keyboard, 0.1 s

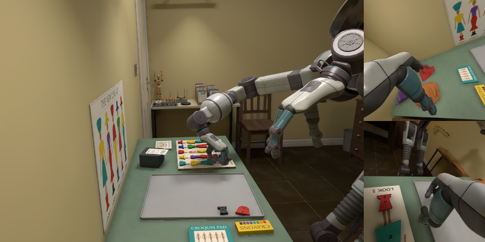R 174 592 1299, 3 100 -1, 75 -3 -66, 16, tips 24 32 133, 26 84 135, 9 54 93. L 277 242 640, -2 100 -1, 93 3 36, 119, tips 22 14 152, 30 -130 154, 6 -130 154. Base. Camera 645, -1 26 96, 100 2 0

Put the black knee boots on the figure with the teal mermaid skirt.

R> a2 s24 q3
